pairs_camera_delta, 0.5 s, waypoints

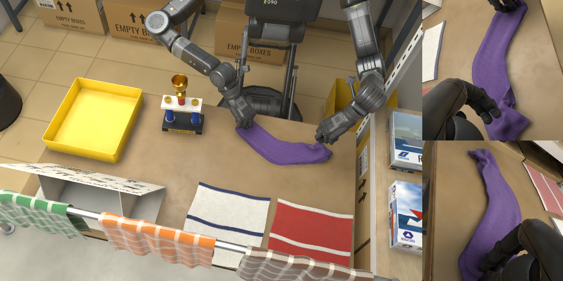R 127 -63 1414, 2 56 83, 69 59 -42, 0, tips 14 39 125, 24 49 125, 6 51 126, -10 40 61, -21 40 55. L 413 -15 1304, 20 50 85, 96 -27 -7, 32, tips 15 -23 124, 23 -70 126, 6 -70 125, -10 -41 66, -21 -39 60. Base. Camera 1173, 1 -54 -84

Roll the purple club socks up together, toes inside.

R: position x=+0 y=-4 z=-10 rotation rx=+4.0 ry=-3.3 rz=+2.2 thumb thumb_x=+5 thumb_y=+35 thumb_z=-18 index index_x=-6 index_y=-17 index_z=-9 middle middle_x=-2 middle_y=-17 middle_z=-10 ring ring_x=+0 ring_y=+1 ring_z=-4 little little_x=+0 little_y=+1 little_z=-3 | L: position x=+0 y=+1 z=+1 grip=-1 thumb thumb_x=+0 thumb_y=+1 thumb_z=+0 index index_x=+0 index_y=+0 index_z=+0 middle middle_x=+0 middle_y=-1 middle_z=+0 ring ring_x=+0 ring_y=+0 ring_z=-2 little little_x=+0 little_y=+0 little_z=+0 | base forward=+0 left=+0 turn_left=+0.0
